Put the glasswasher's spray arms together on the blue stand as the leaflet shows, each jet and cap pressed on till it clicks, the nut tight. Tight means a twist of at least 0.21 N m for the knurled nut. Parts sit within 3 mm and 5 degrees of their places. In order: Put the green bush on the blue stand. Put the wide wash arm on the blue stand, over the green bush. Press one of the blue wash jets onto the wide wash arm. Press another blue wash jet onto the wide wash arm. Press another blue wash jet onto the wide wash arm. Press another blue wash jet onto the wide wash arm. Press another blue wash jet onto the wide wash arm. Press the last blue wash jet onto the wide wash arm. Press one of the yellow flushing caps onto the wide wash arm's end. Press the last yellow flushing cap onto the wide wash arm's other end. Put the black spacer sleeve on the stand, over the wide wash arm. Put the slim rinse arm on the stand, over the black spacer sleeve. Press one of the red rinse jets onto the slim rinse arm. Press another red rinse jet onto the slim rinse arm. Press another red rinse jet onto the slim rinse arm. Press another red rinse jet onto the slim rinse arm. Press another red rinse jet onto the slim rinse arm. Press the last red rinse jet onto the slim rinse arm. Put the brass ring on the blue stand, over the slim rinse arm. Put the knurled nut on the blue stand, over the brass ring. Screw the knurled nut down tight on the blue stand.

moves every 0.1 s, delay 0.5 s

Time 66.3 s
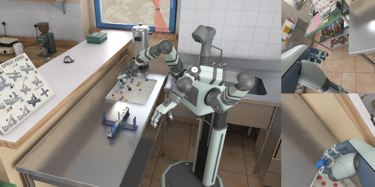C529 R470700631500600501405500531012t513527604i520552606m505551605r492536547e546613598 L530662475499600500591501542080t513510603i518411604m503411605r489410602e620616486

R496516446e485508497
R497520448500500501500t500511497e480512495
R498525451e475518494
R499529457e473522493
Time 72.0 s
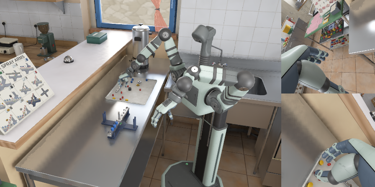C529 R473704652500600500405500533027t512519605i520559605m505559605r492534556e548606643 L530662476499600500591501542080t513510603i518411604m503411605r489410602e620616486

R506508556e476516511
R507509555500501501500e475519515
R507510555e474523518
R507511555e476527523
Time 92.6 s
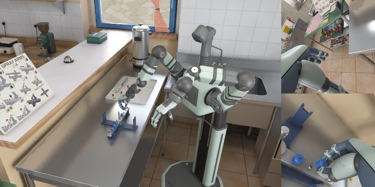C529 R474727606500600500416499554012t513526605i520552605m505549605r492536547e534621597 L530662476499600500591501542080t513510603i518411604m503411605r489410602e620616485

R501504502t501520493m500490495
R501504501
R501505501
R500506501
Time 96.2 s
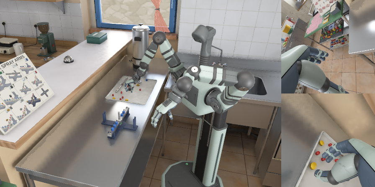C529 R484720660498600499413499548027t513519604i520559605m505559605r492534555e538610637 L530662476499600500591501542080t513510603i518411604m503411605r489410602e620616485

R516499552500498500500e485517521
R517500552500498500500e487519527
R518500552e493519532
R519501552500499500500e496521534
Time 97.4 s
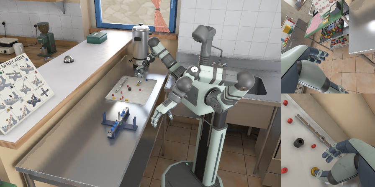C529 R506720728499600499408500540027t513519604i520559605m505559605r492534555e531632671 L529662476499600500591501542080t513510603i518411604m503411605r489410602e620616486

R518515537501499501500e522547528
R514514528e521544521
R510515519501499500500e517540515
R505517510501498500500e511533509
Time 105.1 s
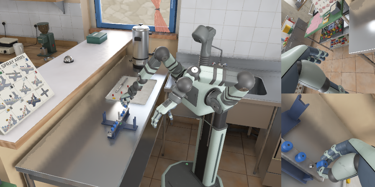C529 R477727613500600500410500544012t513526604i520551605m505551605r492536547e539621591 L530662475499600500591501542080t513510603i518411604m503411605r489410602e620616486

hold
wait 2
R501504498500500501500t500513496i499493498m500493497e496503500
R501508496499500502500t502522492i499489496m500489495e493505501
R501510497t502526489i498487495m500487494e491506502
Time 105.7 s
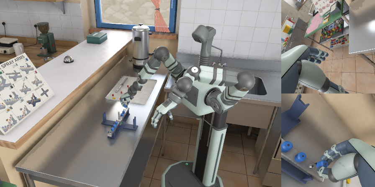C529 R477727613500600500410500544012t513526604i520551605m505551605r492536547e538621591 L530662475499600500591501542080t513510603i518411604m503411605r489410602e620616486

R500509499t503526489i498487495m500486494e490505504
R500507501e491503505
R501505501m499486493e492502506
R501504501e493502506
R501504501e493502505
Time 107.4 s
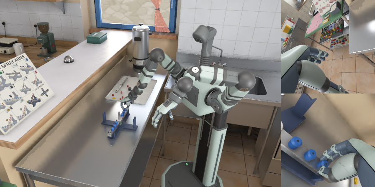C529 R477735612498600500410498544010t512527604i521549605m505551605r492536547e531625595 L530662475499600500591501542080t513510603i518411604m503411605r489410602e620616486

R501492504t500498500i500503500m500503500
R501484508i500503500
R500479517t500495500i500507500m500505500r500499502
R500478527500498500500t500493500i500509500m500508500r500499504
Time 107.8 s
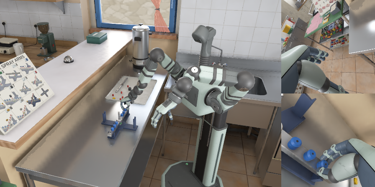C529 R477735612498600500410498544014t512525604i521551605m505552605r492536547e531625595 L530662475499600500591501542080t513510603i518411604m503411605r489410602e620616486

R501482538500497500500i499507500m500506500r500498506
R500487546499497500500r500499505
R500492551499496500500r500499504
R500497552500496500500r500500503
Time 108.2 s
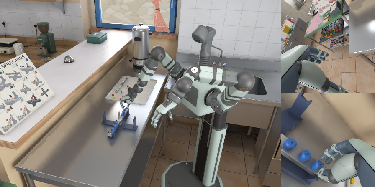C529 R477730614498600500410498544018t512523604i521553605m505555605r492536547e533622596 L530662475499600500591501542080t513510603i518411604m503411605r489410602e620616486

R500501552500496500500
R500505552500496500500
R501509549500496499500
R501513547500497499500
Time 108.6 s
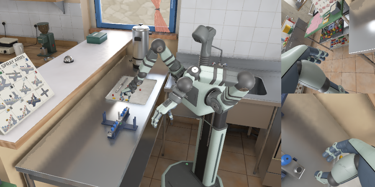C529 R477723633498600499408498540032t512517604i520561605m505561605r492534553e533614616 L530662476499600500591501542080t513510603i518411604m503411605r489410602e620616486

R500517539500497500500
R500519530500497500500
R501518518
R501516509
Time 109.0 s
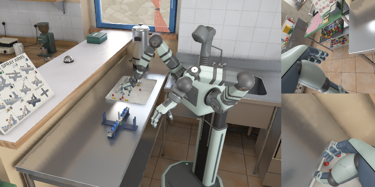C529 R477725655498600499406499535032t512517604i520561605m505561605r492534555e531615637 L530662476499600500591501542080t513510603i518411604m503411605r489410602e620616486

R501509503
R501503501
hold
R502499500
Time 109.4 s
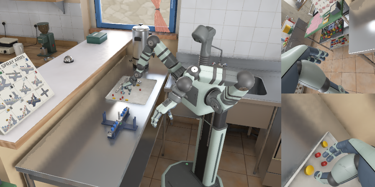C529 R477732668499600499405500531032t512517604i520561605m505561605r492534555e528620648 L529662476499600500591501542080t513510603i518411604m503411605r489410602e620616486

hold
hold
R501499499
hold
hold
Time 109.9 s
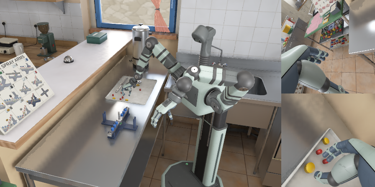C529 R477736669499600499405499531032t512517604i520561605m505561605r492534555e526623652 L530662476499600500591501542080t513510603i518411604m503411605r489410602e620616486

R502499500
hold
R501499500500499501500
R500504499
R500514499501500500500
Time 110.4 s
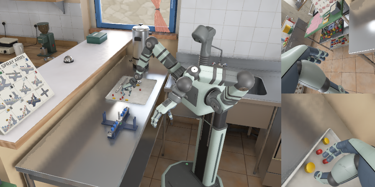C529 R477736669499600499405499531032t512517604i520561605m505561605r492534555e526623652 L529662476499600500591501542080t513510603i518411604m503411605r489410602e620616486

R500520499
R500520499
R501516500t501503500i500497500m500497500
R501512500t501504500i500496500m500496500
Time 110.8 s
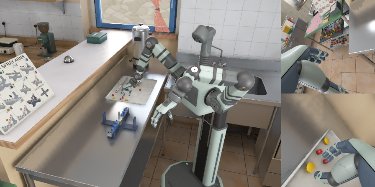C529 R477736669499600499405499531032t512517604i520561605m505561605r492534555e526623652 L530662476499600500591501542080t513510603i518411604m503411605r489410602e620616486

R502508500i500496500m500496500
R501503500t500504500i500496500m500496500
Ri500496500m500496500
Rt500503500i500496500m500496500
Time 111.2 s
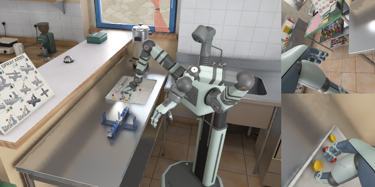C529 R477744668499600500405499531032t512517604i520561605m505561605r492534555e521629653 L529662476499600500591501542080t513510603i518411604m503411605r489410602e620616486

Rt500503500i500495500m500496500
Rt500498500i500499500m500498500
Rt500503499i500499499
Rt501508498i499498499m500498499r500500498
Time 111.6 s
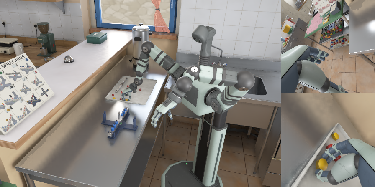C529 R477747669499600500405499531023t513521604i520556605m505556605r492534555e519632654 L530662476499600500591501542080t513510603i518411604m503411605r489410602e620616486

Rt501513497i499496499m500497498
R501494498t501511498m500496498r500500497
R500486496i499494499m500495498
R497477490500499500500r500500498
R493471480r500500498
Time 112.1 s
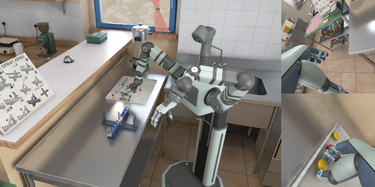C529 R477747669499600500405499531021t512520604i520554605m505554605r492534555e519632654 L530662476499600500591501542080t513510603i518411604m503411605r489410602e620616486

R489470469501499500500r500500498
R486473460501498500500
R484476454500498500500r500500498
R484480451500498500500
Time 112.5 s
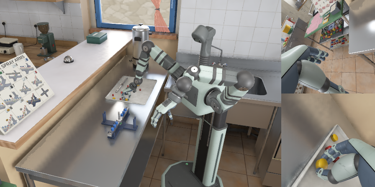C529 R477744668499600500405499531018t513523604i520554605m505554605r492534553e520630653 L529662476499600500591501542080t513510603i518411604m503411605r489410602e620616486

R485482449500498500500
R486485449500498500500r500501498
R487487447500498500500
R488490447500498500500
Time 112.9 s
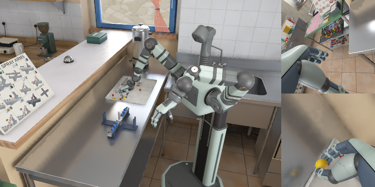C529 R472733656499600501404499529018t513523604i519554606m505553605r492534550e524621641 L530662476499600500591501542080t513510603i518411604m503411605r489410602e620616486

R488491446500498500500
R490492447500498500500t500510497r500501499
R492493447500498500500
R493495446500498500500
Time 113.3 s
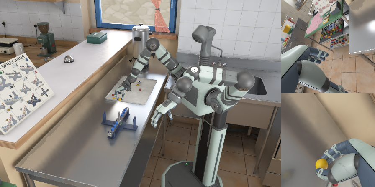C529 R465725635499600501403499526018t513523604i519554606m505553605r492534549e527618625 L530662476499600500591501542080t513510603i518411604m503411605r489410602e620616486

R494496444500498500500
R495497445499498501500
R496499445499498501500
R498501445500498500500
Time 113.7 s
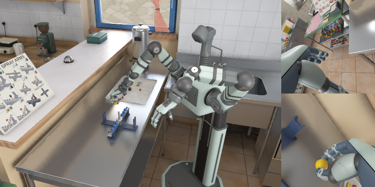C529 R459721609499600501403499523018t513523604i519554606m505553605r492535547e529620607 L530662476499600500591501542080t513510603i518411604m503411605r489410602e620616486

R499503446500497500500e497519479
R500504447e492522483
R501507452500498500500e490524486
R503510457e490526486
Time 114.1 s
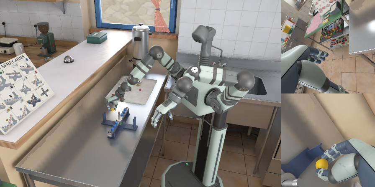C529 R456720588499600500402499521018t512523604i519554606m505553605r492536547e531623598 L530662476499600500591501542080t513510603i518411604m503411605r489410602e620616486

R502512469e493524488
R502514480499499501500e492522491
R502512490e493516496
hold
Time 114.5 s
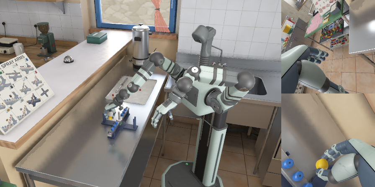C529 R455721561499600501401499517018t512523604i519554606m505553605r492536547e529633587 L530662475499600500591501542080t513510603i518411604m503411605r489410602e621616486

R500500501500500500500
hold
hold
R502504498
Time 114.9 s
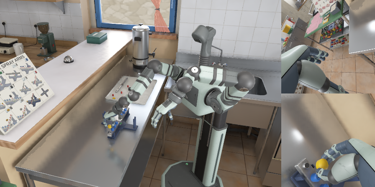C529 R455727549499600500401499515018t512523604i519554606m505553605r492536547e526641584 L530663475499600500591501542080t513510603i518411604m503411605r489410602e621616486

R503509495499500499500
R502510496
R501509500
R501507502
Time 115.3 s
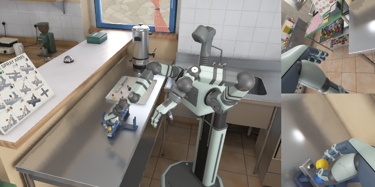C529 R455728549499600501401499515018t512523604i519554606m505553605r492536547e526642584 L530662476499600500591501542080t513510603i518411604m503411605r489410602e621616486

R501505502
R500504501
R500504501
R501503502
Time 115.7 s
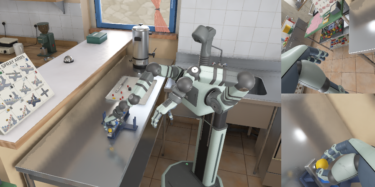C529 R456731547500600500401500515018t512523604i519554606m505553605r492536547e525645583 L530662475499600500591501542080t513510603i518411604m503411605r489410602e621616486

R501502502
hold
hold
hold
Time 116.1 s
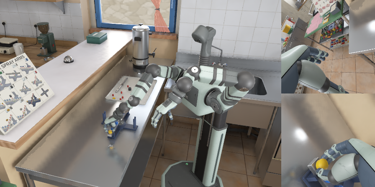C529 R456734547500600500401500515018t512523604i519554606m505553605r492536547e525646582 L530662476499600500591501542080t513510603i518411604m503411605r489410602e621616486

hold
R500500502
R500501503
hold
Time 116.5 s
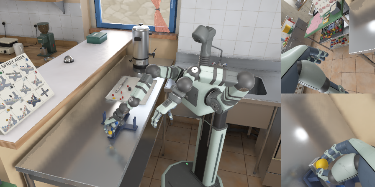C529 R456735547500600500401500515018t512523604i519554606m505553605r492536547e524647582 L530662475499600500591501542080t513510603i518411604m503411605r489410602e621616486

hold
R501500502t501507498i500496498m500497499
Rt500502500i500499500m500499500
Rt500499500i500501500m500501500
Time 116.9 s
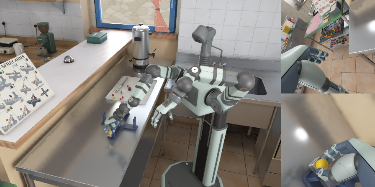C529 R456735547500600500401500515018t512523604i519554606m505553605r492536547e524647582 L530662475499600500591501542080t513510603i518411604m503411605r489410602e621616486

hold
Rt500499500i500501500m500501500
Rt500499500i500501500m500501500
Rt500497500i500503500m500503500
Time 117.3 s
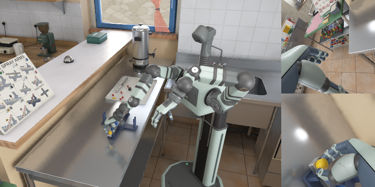C529 R456735547500600500401500515019t512522604i520554606m505554605r492536547e524647582 L530662475499600500591501542080t513510603i518411604m503411605r489410602e620616486

Rt500495500i500506500m500506500r500499502
Rt500496500r500498505
Rt500498500m500504500r500498505
R500498501r500499505
R500492502r500500504
R499487502r500500504
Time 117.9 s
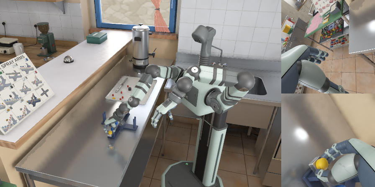C529 R456735547500600500401500515024t512520604i520557606m505556605r492536547e524647582 L530662475499600500591501542080t513510603i518411604m503411605r489410602e620616486

R490488504
R482494504
R485501503
R494505502
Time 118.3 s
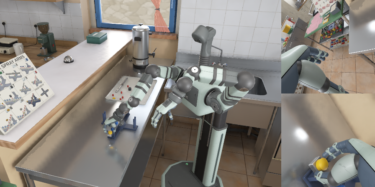C529 R456734547500600500401500515031t512517604i520561606m505561605r492534553e525646582 L530662475499600500591501542080t513510603i518411604m503411605r489410602e621616486

R500506502
R502508502t501501501
R502509502t501502501
hold
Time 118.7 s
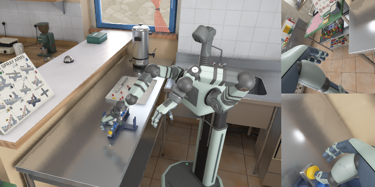C529 R451731548500600500401500515031t512517604i520561606m505561605r492534556e524646583 L530662476499600500591501542080t513510603i518411604m503411605r489410602e621616486

hold
hold
R502504502
R502499502
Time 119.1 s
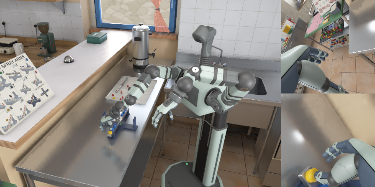C529 R450731548499600499401499516032t512517604i520561606m505561605r492534556e523648583 L530662476499600500591501542080t513510603i518411604m503411605r489410602e620616486

R501492506t501501500
R501484511m500501500
R502479522t500499500
R502480533
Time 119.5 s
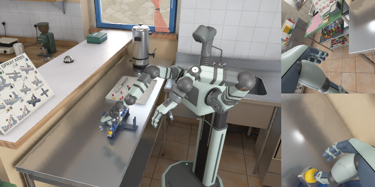C529 R450731548500600499401500515031t512517605i520561606m505561605r492534556e523648584 L530662476499600500591501542080t513510603i518411604m503411605r489410602e620616486

R501483544500501500500
R499486550500502500500
R499489553500502500500
R500491554500502500500
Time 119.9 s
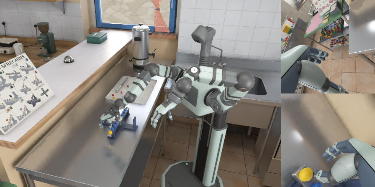C529 R450726552500600500401500515031t513518605i520561606m505562605r492534556e523642587 L529662475499600500591501542080t513510603i518411604m503411605r489410602e621616486

R501492554500502500500
R501493554500502500500
R500495555500502500500
R500497555
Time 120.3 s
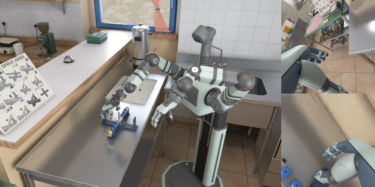C529 R450720572499600500402499517032t513517605i520561606m505562605r492534556e523630600 L530662476499600500591501542080t513510603i518411604m503411605r489410602e620616486

R500498555500502500500
R500499554500502500500
R500500554500502500500
R500501554500502500500
